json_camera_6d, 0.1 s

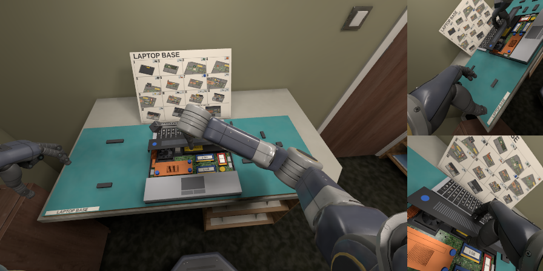R -47 15 646, 0 65 76, -9 -76 65, 47, tips 15 14 124, 24 76 126, 6 76 125, -10 42 57, -22 41 51. L -383 99 427, 0 65 76, -34 71 -61, 80, tips 14 1 125, 24 -94 126, 7 -95 125, -10 -40 66, -21 -39 60. Base. Camera 1430, 0 -65 -76
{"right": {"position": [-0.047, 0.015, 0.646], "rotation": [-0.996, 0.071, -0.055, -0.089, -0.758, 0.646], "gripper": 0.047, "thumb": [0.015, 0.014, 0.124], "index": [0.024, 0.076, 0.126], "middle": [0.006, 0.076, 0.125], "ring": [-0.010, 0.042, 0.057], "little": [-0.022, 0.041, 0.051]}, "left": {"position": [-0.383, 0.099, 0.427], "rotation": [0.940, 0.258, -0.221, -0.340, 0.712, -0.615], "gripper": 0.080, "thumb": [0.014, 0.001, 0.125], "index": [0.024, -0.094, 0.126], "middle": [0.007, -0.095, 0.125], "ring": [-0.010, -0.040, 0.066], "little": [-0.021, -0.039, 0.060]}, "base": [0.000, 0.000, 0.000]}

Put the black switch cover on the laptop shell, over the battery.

{"right": {"position": [-0.048, 0.016, 0.648], "rotation": [-0.996, 0.068, -0.058, -0.089, -0.755, 0.649], "gripper": 0.032, "thumb": [0.015, 0.023, 0.123], "index": [0.024, 0.072, 0.125], "middle": [0.007, 0.072, 0.124], "ring": [-0.011, 0.042, 0.057], "little": [-0.021, 0.041, 0.051]}, "left": {"position": [-0.383, 0.099, 0.426], "rotation": [0.940, 0.259, -0.220, -0.340, 0.711, -0.615], "gripper": 0.080, "thumb": [0.015, 0.001, 0.125], "index": [0.024, -0.094, 0.126], "middle": [0.007, -0.095, 0.126], "ring": [-0.010, -0.040, 0.066], "little": [-0.021, -0.039, 0.060]}, "base": [0.000, 0.000, 0.000]}
